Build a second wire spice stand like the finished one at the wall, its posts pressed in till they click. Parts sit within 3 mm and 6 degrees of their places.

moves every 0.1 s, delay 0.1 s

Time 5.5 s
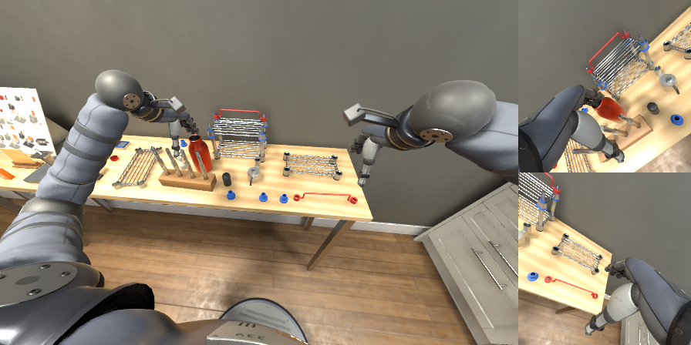C547 R561577331500600500523500597096t515488623i521606624m504606625r487607622l472604602e624552270 L441585364500600500477500403096t515512623i521394624m504394625r487393622l472396602e387586299

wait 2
Li501500500r500511501l500502501
Li502500500m501500500r500542494l502524507
Li502500500m502500500r502563467l506554496
Lr503549448l507560468
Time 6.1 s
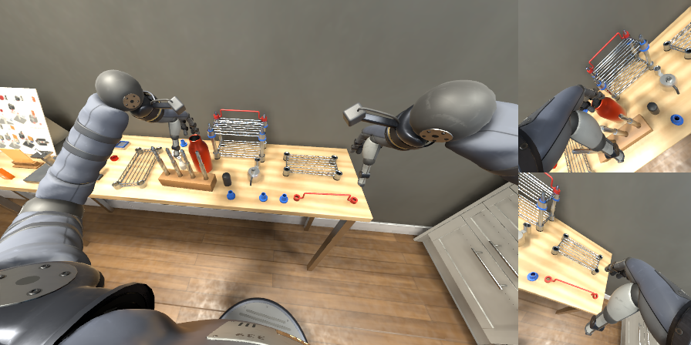C547 R561577331500600500523500597096t515488623i521606624m504606625r487607622l472604602e624552270 L441585364500600500477500403096t515512623i523395624m505394625r487425619l473412608e387586299

Ll505537455
Ll501510466
hold
Lt500499500i500502501m500501500r500500495l500499494
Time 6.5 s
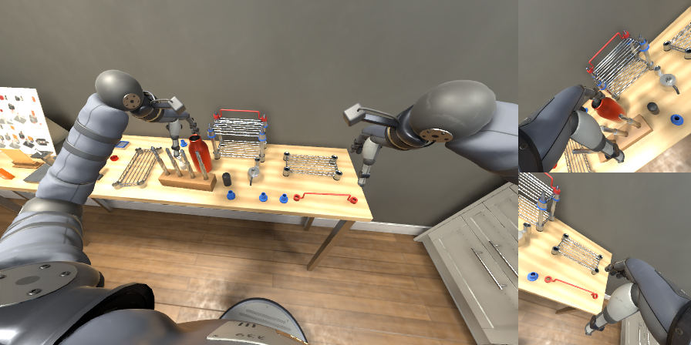C547 R561577331500600500523500597096t515488623i521606624m504606625r487607622l472604602e624552270 L441585364500600500477500403096t515512623i523394624m506394625r490460571l478462564e387586299

L496499501t500491501i500512501m500509500
L489498503t500488501i500514501m500512500
L478496505501500499500t500485501i501511500m500512500
L469494507502501499500t500487500i501510499m500512500
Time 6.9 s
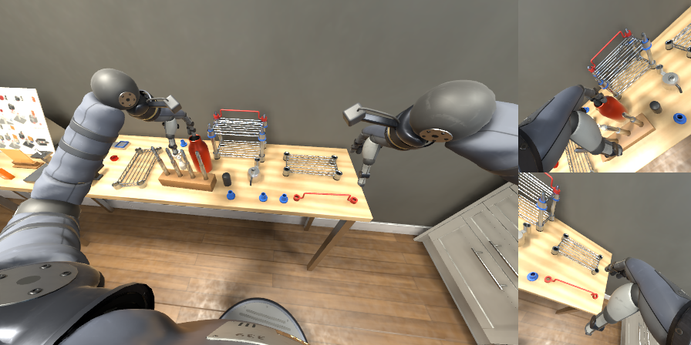C547 R561577331500600500523500597096t515488623i521606624m504606625r487607622l472604602e624552270 L438585365501600500477500403081t515502624i523408626m506404625r490460566l479461560e385585298

L459494509503500499500t500487500i500511500m500512500
L451496511503499498500t500486500i500512500m500512500
L450499510t500488500i500512500m500512500
L455501509502499499500t500490500i500512500m500512500
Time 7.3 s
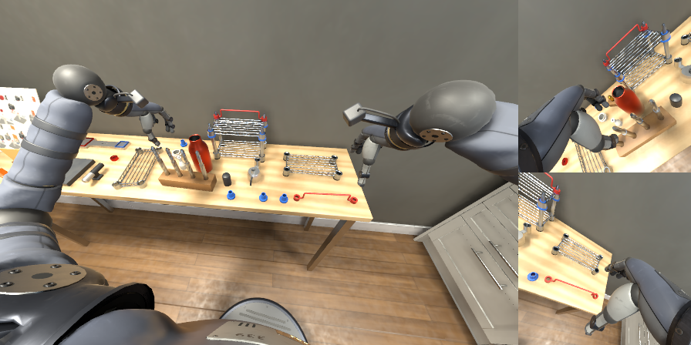C547 R561577331500600500523500597096t515488623i521606624m504606625r487607622l472604602e624552271 L419583369503600504477504403050t515485624i524421625m506419625r490460566l479461560e378582290

L465502508503499499500t500491500i500511500m500512500
L475501506t500492500i500505500m500505500
L486503503t500497500i500503500m500505500
L494507501500501500500t500501500m500501500
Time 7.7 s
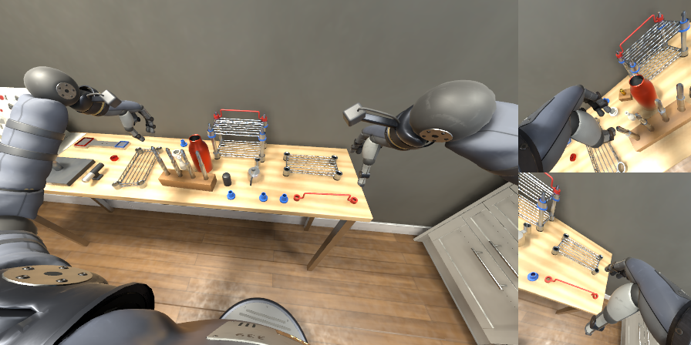C547 R561577331500600500523500597096t515488623i521606624m504606625r487607622l472604602e624552270 L405583372504600507478507403027t515474625i524433625m506431625r490460566l479461560e375582284

L499512500t501492498i499506499m500506498r500499499l500499499
L500514500t500499500i500501500m500501500r500499500l501500500
L500511500t501491498i499504499m500504499r500500499l500500499
Lt499502501i500498501m501499501r500500501l500500501
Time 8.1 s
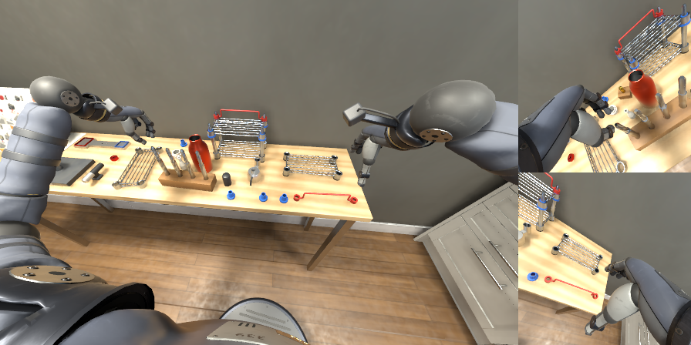C547 R561577331500600500523500597096t515488623i521606624m504606625r487607622l472604602e624552270 L404588372505600506477507403021t515471624i523436625m506435625r490460566l479461559e376585283

hold
Li501497500
Lm500499500
L500505499
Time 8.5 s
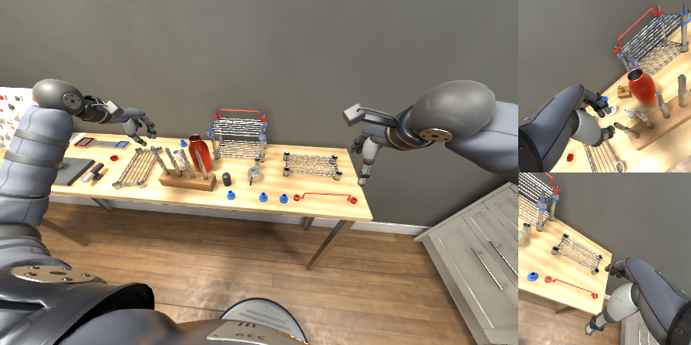C547 R561577331500600500523500597096t515488623i521606624m504606625r487607622l472604602e624552271 L404589372504600506477507403023t515472625i524434625m507434625r490460567l479461560e376586282

L500513499l500500499
L500523500501500501500
L500531500
L500532500500500500500
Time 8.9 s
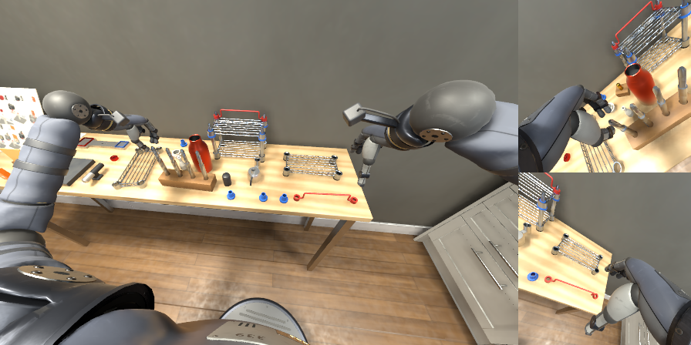C547 R561577331500600500523500597096t515488623i521606624m504606625r487607622l472604602e624552271 L404596372504600507477508403023t515472625i524434625m507434625r490460567l478461559e377589280

L500528500t500498500m500501500
L500522500t500494500i500504500m500505500
L500517500e505511496
L500510500t500494500i500504500m500505500
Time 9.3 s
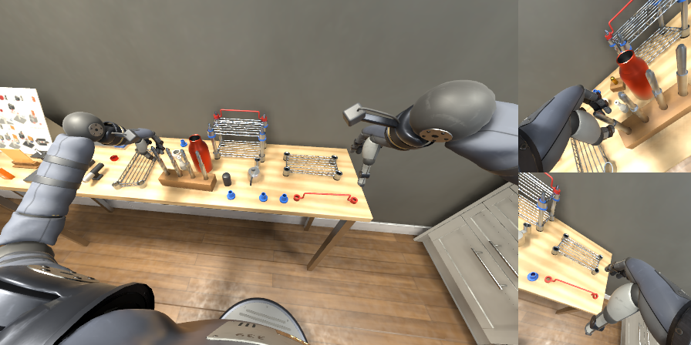C547 R561577331500600500523500597096t515488623i521606624m504606625r487607622l472604602e624552270 L404608372504600507477508403017t515469625i524436625m507437625r490460567l478461559e379596276

L500504500t500495500i500504500m500505500
Lt500495500i500504500m500505500
Lt500495500i500504500m500505500
Lt500499500i500505500m500505500
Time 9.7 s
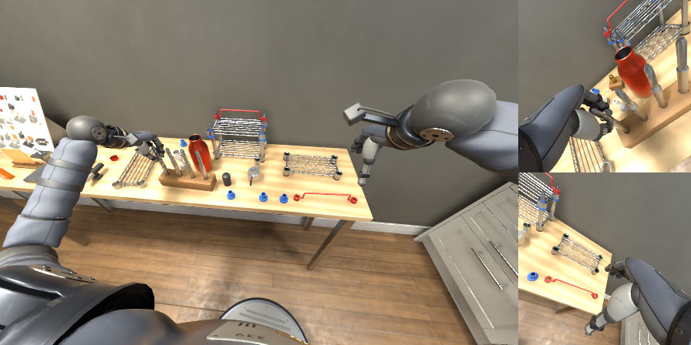C547 R561577331500600500523500597096t515488623i521606624m504606625r487607622l472604602e624552271 L404610372504600507477508403007t515463625i524440625m507443626r490460567l478461559e380598276

Lt500496498i499501499m500502499r500500499
Lt501489496i499503498m499503497r500500498l501500499
Lt502483494i498504498m499504497r500500497l501500497
Li499506498m499506497r500500497
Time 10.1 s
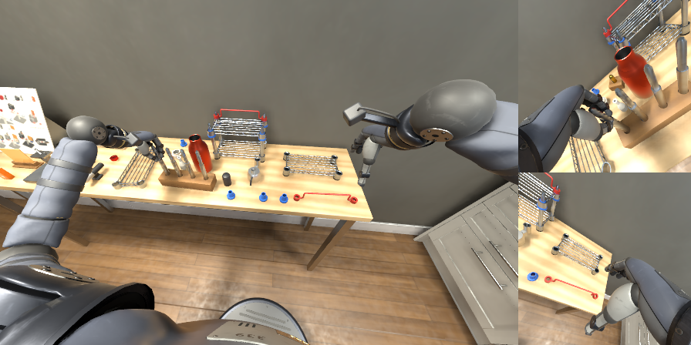C547 R561577331500600500523500597096t515488623i521606624m504606625r487607622l472604602e624552270 L404610372504600507477508403004t515462624i524441625m506444625r490460565l479461559e380597276

Li498508498r500500497l501500497
L500496500t501488496i498509497m500504498r500500497
L500490500t500493498i498508498m501500500r500500497l500500498
L500482500r500500497l500500498
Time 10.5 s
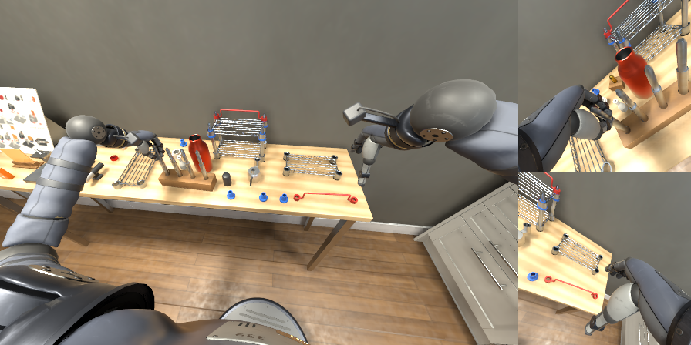C547 R561577331500600500523500597096t515488623i521606624m504606625r487607622l472604602e624552271 L404608372504600507477508403001t515460624i524440626m506447624r490460561l479461555e380597276

L501475499r500500497l500500498
L500474499t501491497r500499497l500499498
L500479499t501490496i499508497m500501500
L500487500t501488495i498509496m500502499l500499499
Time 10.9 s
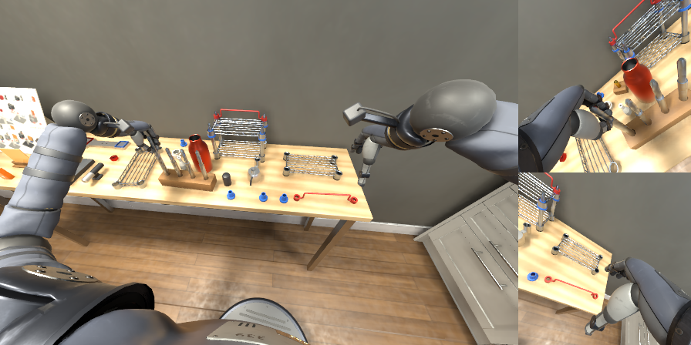C547 R561577331500600500523500597096t515488623i521606624m504606625r487607622l472604602e624552271 L404599372504600507477508403002t515460624i524440626m506446624r491459558l479460552e378593279

Lr499499499l500499499
Lt501488496i498510497m500503499
Lm500502499r499499499l500499499
Lr500499499
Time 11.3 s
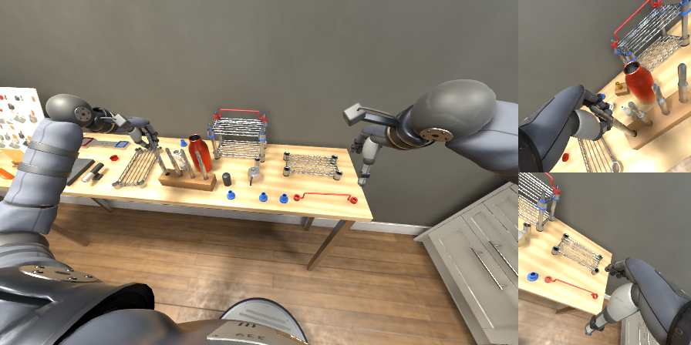C547 R561577331500600500523500597096t515488623i521606624m504606625r487607622l472604602e624552270 L404596372504600507477508403001t515460624i524440625m506447624r490458557l478459551e378591280

L501495501
L503488504
L507479508
L510470511
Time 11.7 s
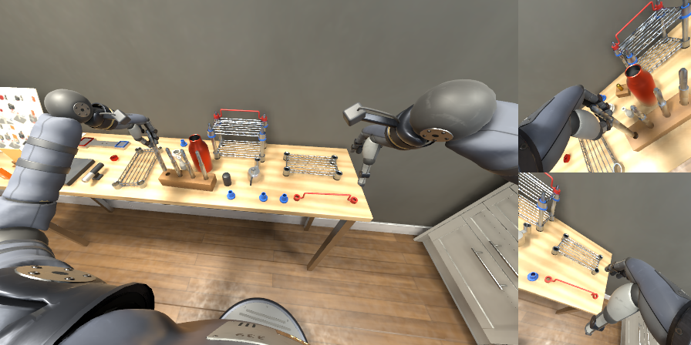C547 R561577331500600500523500597096t515488623i521606624m504606625r487607622l472604602e624552271 L405593373504600507477508403001t515460624i524441626m506447624r490458556l478458551e377589281

L512460515
L515453518501501499500
L518449519
L523448519
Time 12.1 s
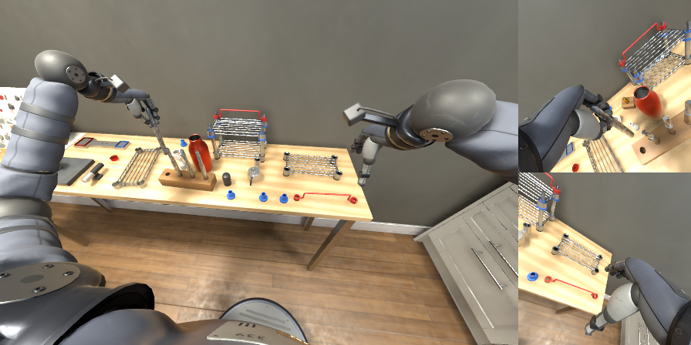C547 R561577331500600500523500597096t515488623i521606624m504606625r487607622l472604602e624552271 L411575380505600507476508403001t515460624i524441626m506447624r490458556l478458551e379579293

L533452517501501500500
L545459512502502500500
L554469507502502499500
L560478503501502499500i498511496m500501500r500499500
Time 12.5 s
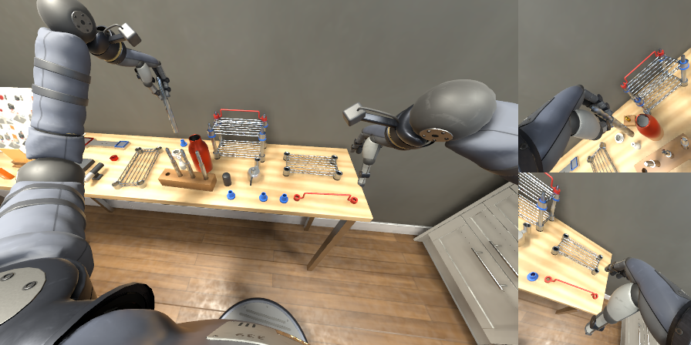C547 R561577331500600500523500597096t515488623i521606624m504606625r487607622l472604602e624552270 L427556387505600508474509404001t515460624i524441626m506447624r490458556l478458551e391570311

L563487500501502499500
L564494498501502499500
L565499496501502499500
L565502495501503500500
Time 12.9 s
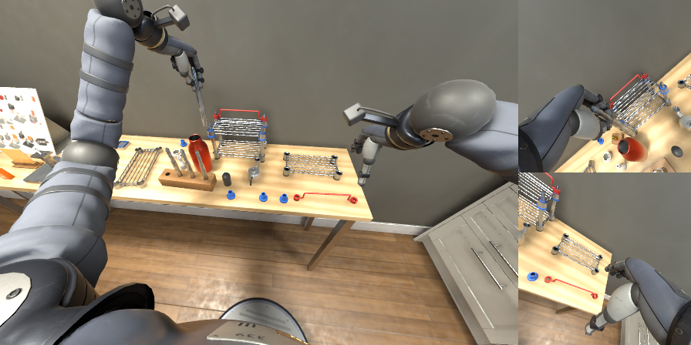C547 R561577331500600500523500597096t515488623i521606624m504606625r487607622l472604602e624552271 L455552387506599509472510405001t514460624i525441625m506446625r490457556l478458551e406567323

L565506496501503499500
L564510499
L563514502500502499500
L561518506501503499500
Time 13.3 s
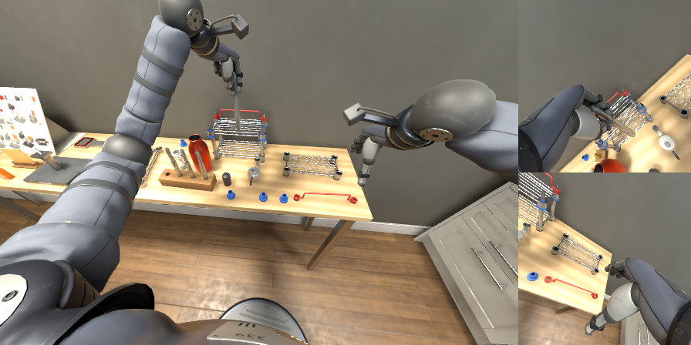C547 R561577331500600500523500597096t515488623i521606624m504606625r487607622l472604602e624552271 L483555386507599509469511406001t514460624i525441625m506446625r490457556l478458551e422568329

L558524510
L555530514501501499500
L550536519501501499500
L543542523501501499500
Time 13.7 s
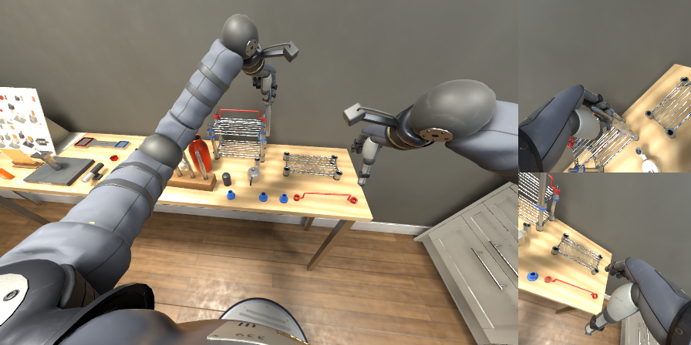C547 R561577331500600500523500597096t515488623i521606624m504606625r487607622l472604602e624552271 L508567391508599510466512407001t514460624i525441625m506446625r490457556l478458551e439571332

L537545525
L533545525
L528542522
L521536517501501500500t503488496i497511496
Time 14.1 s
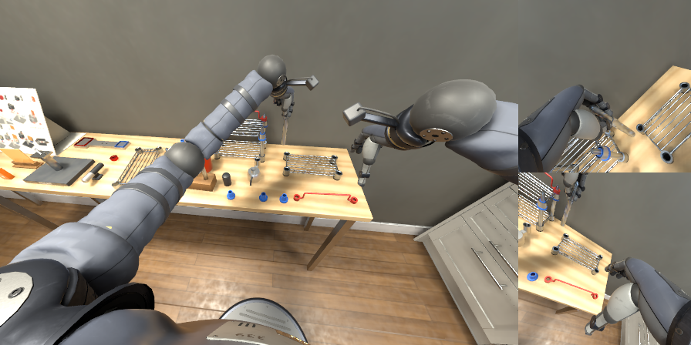C547 R561577331500600500523500597096t515488623i521606624m504606625r487607622l472604602e624552270 L525586402509599510465512407001t514460624i525441625m506446625r490457556l478458551e452575331

L514528512
L507521507
L502513503
Lt502492498i497508497m500499501
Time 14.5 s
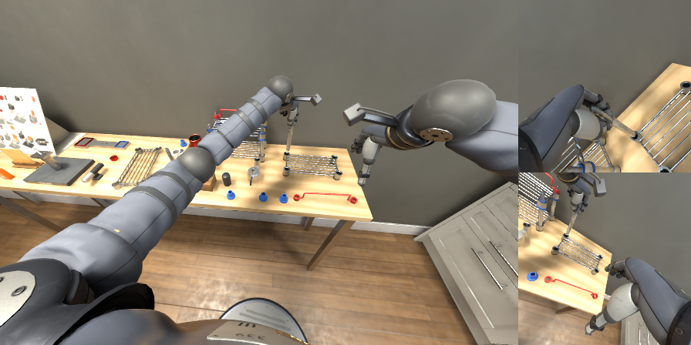C547 R561577331500600500523500597096t515488623i521606624m504606625r487607622l472604602e624552270 L530597406508599510464513407001t515460624i525441625m506446625r490457556l478458551e459578329

L499501500
Lt502492497
hold
L499501501499500500500
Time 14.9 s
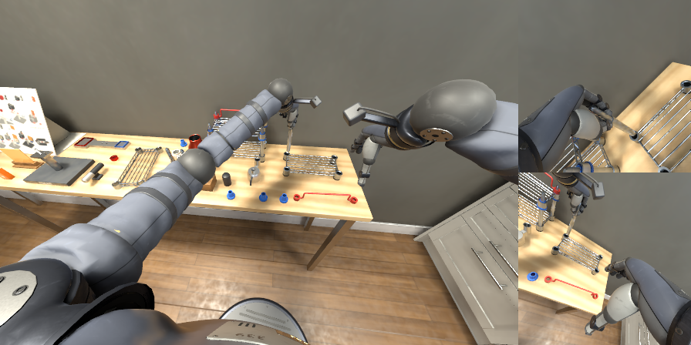C547 R561577331500600500523500597096t515488623i521606624m504606625r487607622l472604602e624552271 L530598406509599511464513407002t515460624i524440626m506446625r490457556l478458551e459579329

L498506502
L499510502499500501500
L499512501
L500511500
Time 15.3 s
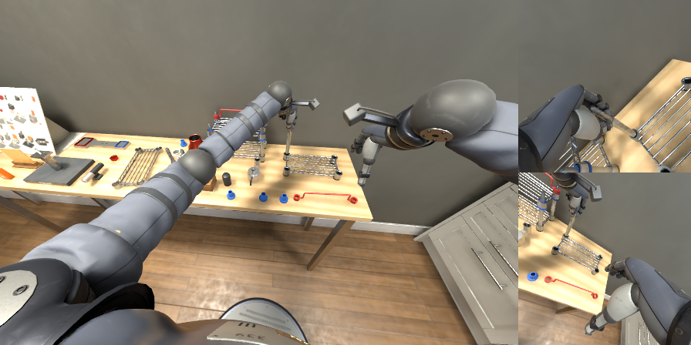C547 R561577331500600500523500597096t515488623i521606624m504606625r487607622l472604602e624552270 L530601407508599509464511407002t515460624i524440626m506446625r490457556l478458551e460579329

L500513500
L500515500
L500516500
L500515500
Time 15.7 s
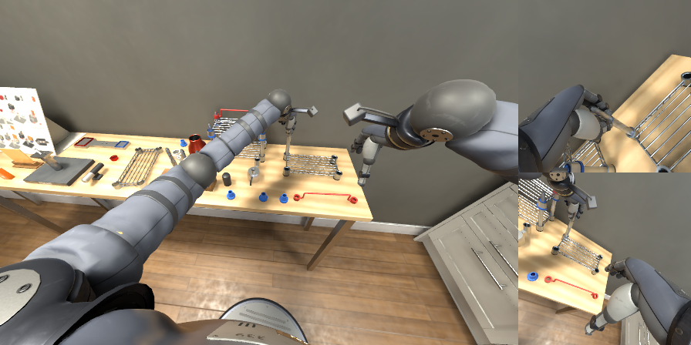C547 R561577331500600500523500597096t515488623i521606624m504606625r487607622l472604602e624552270 L530607407508599509464511407002t515460624i524440626m506446625r490457556l478458551e460582328

L500515500
L500515500
L499520500t502490497i498510496m500500501
L499522501t502489496
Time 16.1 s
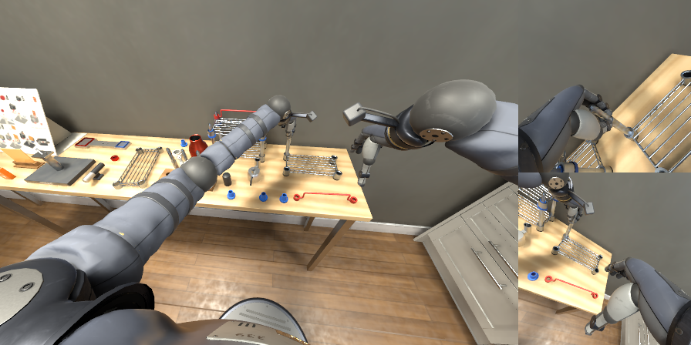C547 R561577331500600500523500597096t515488623i521606624m504606625r487607622l472604602e624552272 L531610408509599511464514408002t515460624i523441625m506446624r490457556l478458551e460584328

Lt502486495i499507498m500504498
hold
hold
hold
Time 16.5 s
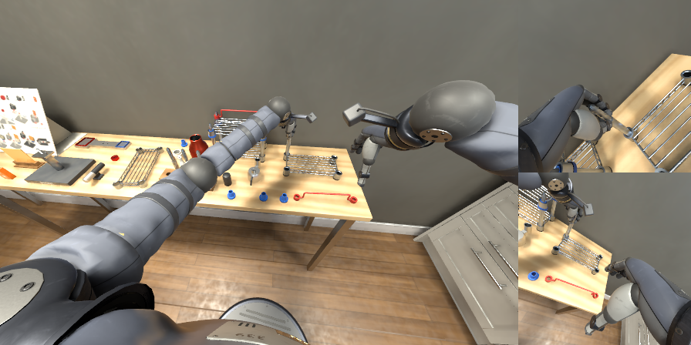C547 R561577331500600500523500597096t515488623i521606624m504606625r487607622l472604602e625552272 L531610408509599512464514408001t515460624i524441625m506447623r490457556l478458551e460585328

L498508501e498497502
L498497501
L499494502
L499493501
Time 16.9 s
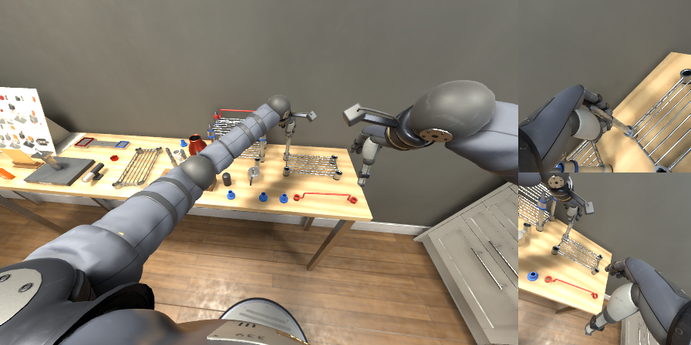C547 R561578331500600500523500597096t515488623i521606624m504606625r487607622l472604602e624552270 L530610407508599509464512407001t515459624i524440626m506447624r490457556l478458551e459583327

Li498509497
hold
hold
hold
